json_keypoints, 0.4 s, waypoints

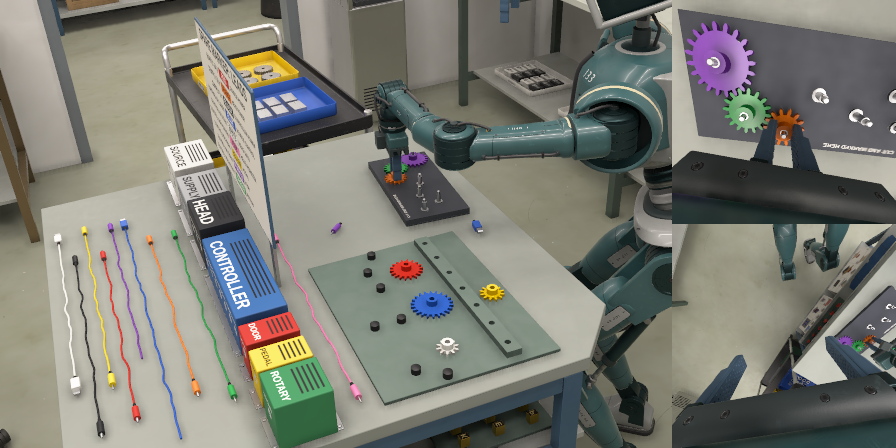R 355 -218 351, 0 0 -100, 0 100 0, 110. L 554 115 42, 0 -1 -100, -52 86 -1, 20. Base. Camera -63 1774 986, 37 -77 -52, -92 -38 -8
{"right": {"points": [355.0, -218.2, 471.4, 354.9, -283.2, 351.3, 355.0, -153.2, 351.4]}, "left": {"points": [553.7, 115.8, 161.6, 543.5, 132.2, 41.5, 564.4, 97.7, 41.7]}, "base": [0.0, 0.0, 0.000]}

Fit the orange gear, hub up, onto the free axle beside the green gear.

{"left": {"points": [553.6, 115.8, 159.8, 540.9, 136.5, 39.6, 566.9, 93.5, 40.0]}}
